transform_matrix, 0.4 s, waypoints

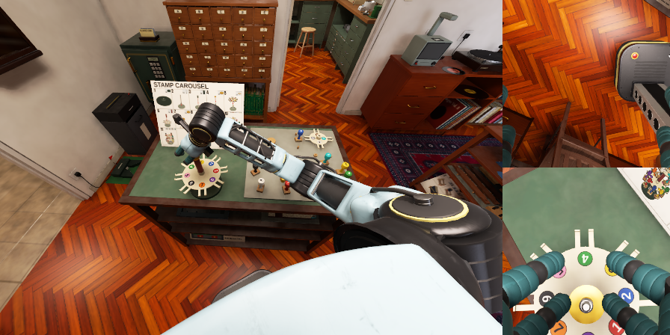R 558 -18 200, 51 28 -82, 48 -87 0, 30, tips 19 -23 131, 19 23 131, -19 20 130, -19 -20 130. L 292 450 398, 0 0 -100, 0 -100 0, 112, tips 19 66 131, 19 -66 131, -19 -66 131, -19 66 131. Base. Head -26 52. Camera 120 -31 623, 55 -27 -79, -44 -90 0
right matrix: 0.713 0.484 0.507 0.558 0.397 -0.875 0.277 -0.018 0.577 0.003 -0.816 0.200; gripper: 0.030; thumb: 0.019 -0.023 0.131; index: 0.019 0.023 0.131; middle: -0.019 0.020 0.130; ring: -0.019 -0.020 0.130
left matrix: 1.000 -0.002 -0.005 0.292 -0.002 -1.000 0.002 0.450 -0.005 -0.002 -1.000 0.398; gripper: 0.112; thumb: 0.019 0.066 0.131; index: 0.019 -0.066 0.131; middle: -0.019 -0.066 0.131; ring: -0.019 0.066 0.131
base: 0.000 0.000 0.000
head: -0.451 0.916

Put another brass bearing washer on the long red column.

right matrix: 0.721 0.478 0.502 0.558 0.391 -0.878 0.275 -0.017 0.572 -0.001 -0.820 0.199; gripper: 0.044; thumb: 0.019 -0.030 0.131; index: 0.019 0.030 0.131; middle: -0.019 0.025 0.129; ring: -0.019 -0.025 0.129
left matrix: 1.000 0.001 0.000 0.292 0.001 -1.000 0.000 0.451 0.000 0.000 -1.000 0.398
